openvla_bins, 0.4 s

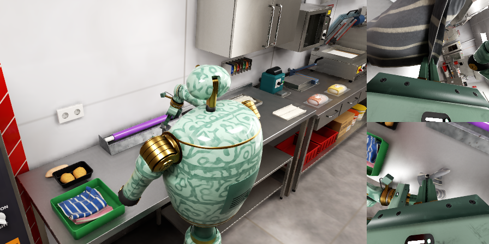R -94 3 1666, -43 76 49, 18 -47 87, 2. L -31 124 1672, 52 -17 84, 68 -51 -52, 2. Base. Camera 1105, 3 -88 -48

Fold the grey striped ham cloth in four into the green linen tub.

105 178 110 124 147 116 0 119 169 102 117 123 101 0 128 128 128
